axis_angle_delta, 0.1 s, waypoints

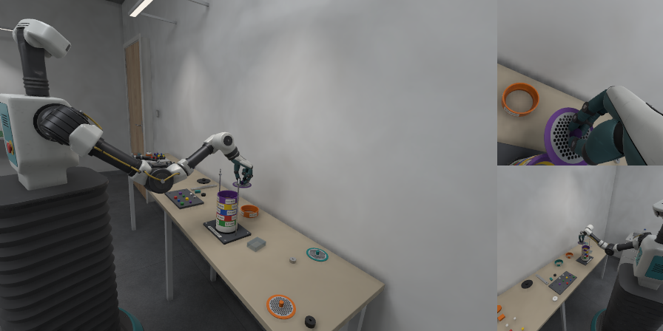R 609 -426 240, 0 0 -100, 87 -50 0, 5, tips 15 35 124, 24 54 126, 6 56 125, -10 42 56, -22 41 51. Base. Camera -239 -1086 609, 78 58 -26, 61 -79 7

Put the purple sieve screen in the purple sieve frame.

position: 0.0 0.1 0.0; rotation: 0.70 0.46 -0.55 0.4; gripper: 0.0; thumb: 0.1 1.0 -0.3; index: -0.1 -0.5 -0.2; middle: 0.0 -0.4 -0.2; ring: 0.0 -0.1 0.1; little: 0.1 0.0 0.0
base: 0.0 -0.1 -0.2
